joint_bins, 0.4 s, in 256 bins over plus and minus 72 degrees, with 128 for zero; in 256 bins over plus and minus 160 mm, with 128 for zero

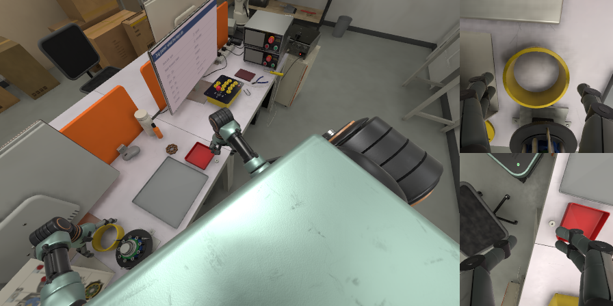R joints 5 3 101 3 -106 -41, 440 -255 198, 0 0 -100, 75 66 0, 58, tips 0 -38 145, 12 37 146, -12 37 147. L joints 15 18 62 17 -78 110, 475 389 73, -1 1 -100, 47 -88 -1, 126, tips 0 72 146, 12 -71 146, -12 -71 146. Torso joints 892. Base. Camera 106 -39 886, 39 -30 -87, -60 -80 0

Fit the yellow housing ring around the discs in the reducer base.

128 128 128 128 128 128 118 128 128 128 128 128 128 128 128 128 131 126 117 127 136 126 255 128 128 128 128 128 128 128 128 128 128 128 128 128
